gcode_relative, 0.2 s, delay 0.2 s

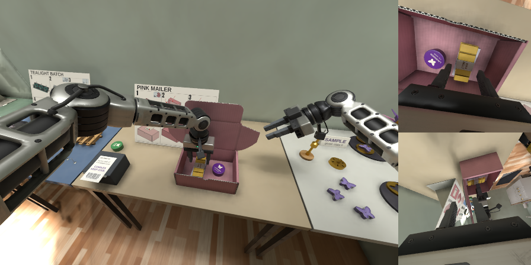R 544 -217 207, 6 76 -64, -100 9 0, 37. L 497 36 75, 0 -1 -100, 9 100 -1, 60. Base. Head 5 41. Camera 124 7 557, 75 6 -66, 8 -100 0

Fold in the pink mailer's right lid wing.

T2 G91 G1 X2.0 Y23.4 Z19.9 A-3.5 B-1.6 C-7.7 S53.9
